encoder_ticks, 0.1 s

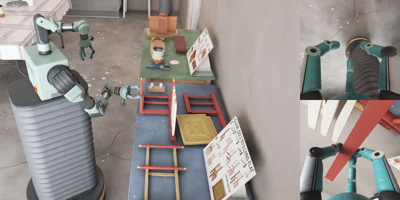R joints 31 -11 -53 63 -31 -121 41, 581 -75 148, 69 -72 1, 72 69 0, 18, tips 0 -26 147, 6 11 140, -6 11 140. L joints 90 77 -86 111 -127 116 -35, 402 440 253, 0 0 -100, 86 -50 0, 53, tips 0 34 147, 30 -17 146, -30 -17 146. Torso joints 365. Base. Camera -293 -1542 1244, 45 70 -56, 85 -53 2
2397,1918,1445,2761,1692,670,2516,18,0,-26,147,6,11,140,-6,11,140,3074,2924,1072,3307,601,3363,1651,53,0,34,147,30,-17,146,-30,-17,146,365,0,0,2048

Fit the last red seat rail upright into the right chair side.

2397,1917,1446,2760,1693,672,2517,3,0,-5,136,-2,3,134,2,3,134,3074,2923,1072,3306,601,3363,1650,53,0,35,147,30,-17,146,-30,-17,146,365,0,0,2048
